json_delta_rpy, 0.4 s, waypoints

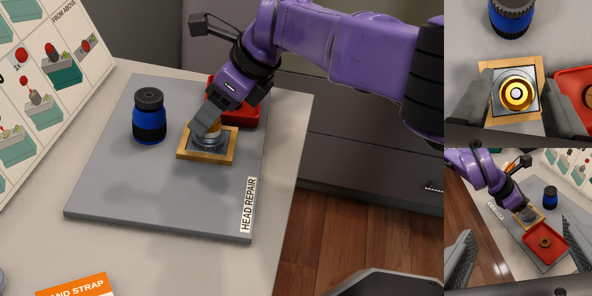R 381 -63 310, 43 76 -50, 87 -49 2, 94. L 514 131 73, 45 -12 -88, -25 -97 0, 53. Base. Camera 415 803 570, 8 -77 -64, -99 -16 6

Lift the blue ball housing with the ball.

{"right": {"position": {"x": 0.4, "y": 0.9, "z": 0.1}}, "left": {"position": {"x": 2.0, "y": 0.3, "z": 16.0}, "rotation": {"roll": -1.8, "pitch": 1.4, "yaw": 4.1}}, "base": {"forward": -0.2, "left": 0.0, "turn_left": 0.0}}
